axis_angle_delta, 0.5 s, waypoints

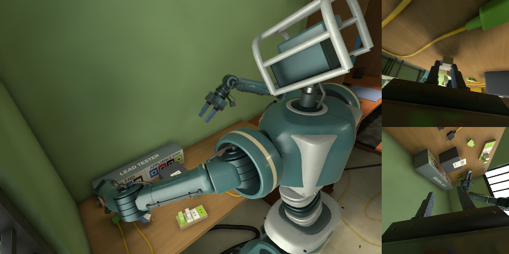R 486 10 301, 14 69 -71, -98 19 0, 54. L 370 438 39, -45 -46 -77, 70 -71 1, 27. Base. Camera -216 539 814, 71 -45 -54, -58 -81 -9

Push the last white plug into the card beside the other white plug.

right position: 0.0 0.0 0.0
left position: -2.5 -4.4 6.1; rotation: 0.71 -0.61 0.36 21.3; gripper: 0.0
base: 0.0 0.0 0.0
